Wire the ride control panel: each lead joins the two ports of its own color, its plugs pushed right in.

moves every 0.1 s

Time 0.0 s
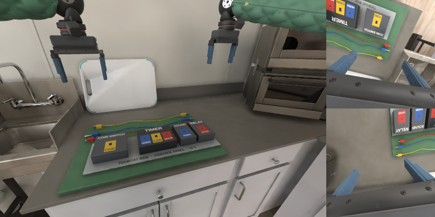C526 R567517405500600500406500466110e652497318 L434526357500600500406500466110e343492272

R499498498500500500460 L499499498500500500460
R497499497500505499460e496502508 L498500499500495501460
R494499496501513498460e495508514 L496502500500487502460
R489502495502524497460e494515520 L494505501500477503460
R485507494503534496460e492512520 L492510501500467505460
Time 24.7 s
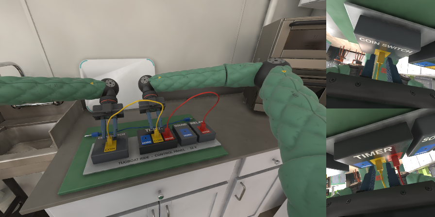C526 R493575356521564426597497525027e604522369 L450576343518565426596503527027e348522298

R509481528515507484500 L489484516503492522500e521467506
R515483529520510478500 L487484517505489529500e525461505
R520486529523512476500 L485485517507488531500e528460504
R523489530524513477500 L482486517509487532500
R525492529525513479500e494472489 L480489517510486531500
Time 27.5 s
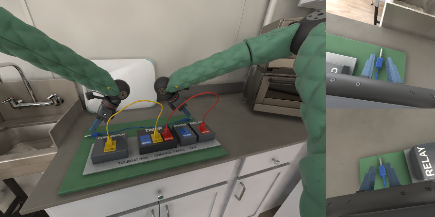C526 R534583402561577519529500404027e610490351 L420583368439577481472500596027e390468294

hold
R500499499 L499500499
R500506500 L499507500
R500513500 L500513500500499501500
R500517500 L500517500e494521517
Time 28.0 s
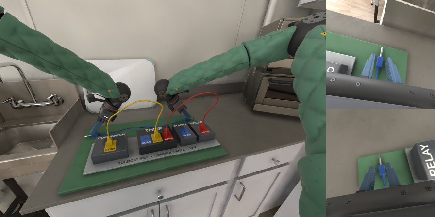C526 R534587402561577519529500404027e609492352 L420587368438576481471500596027e391470296

R500515499e496516511 L500516500e484527516
R499511499e500519512 L498512499e485523513
R499506498501500500500e502519511 L499506498
R501502498
hold
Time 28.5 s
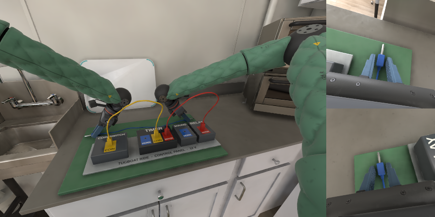C526 R535592402561577519529501404027e611498355 L420591368438576481471500596027e386476299

hold
R498498499500500500473 L499500499500500499473
L499500499
hold
hold
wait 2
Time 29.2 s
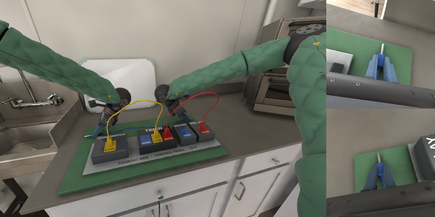C526 R535592402561577519529500404015e611498355 L420592368438577481471500596015e386476299

R500499498 L499500499
hold
hold
hold
R500495499499500500500 L500493499
R499489498496499500500 L501486498498501498500
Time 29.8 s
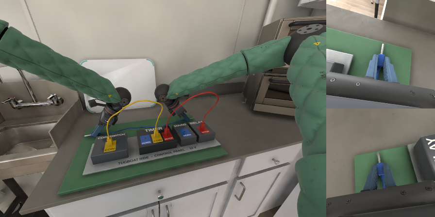C526 R535591402561577518529499404015e611498355 L420590368439577481471500596015e386476299

R499480496489496501500 L505475497492505492500
R498474494481493503500 L509468497485508487500
R497471492475491505500 L515465497481510482500
R496471490472489507500 L521467497479511479500
R495471489471488509500 L527470496480513476500
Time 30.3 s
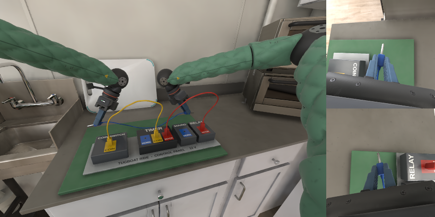C526 R533578399553585495545467417015e616498353 L428575367457584466492534594015e378478295

R494471487471488511500 L532473496481513475500
R492472482472487512500e503508503 L536477495483513474500
R492474479474487513500e502509503 L537481494485513474500
R490478474475488515500e505513504 L539485492487513473500
R490483470475488517500e507517505 L542489491488513471500
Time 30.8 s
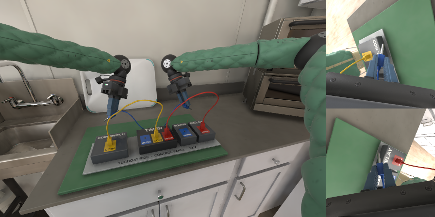C526 R529565389536586464572450452015e621503352 L448564365487585449536552578015e371489300

R490490468476488519500e508519505 L542493491490513471500
R490495467477488520500 L542497489491512470500
R491500466478489522500 L542499486493512469500
R492503466479490523500 L541502484495511468500
R493506466480490524500 L539505481497510468500
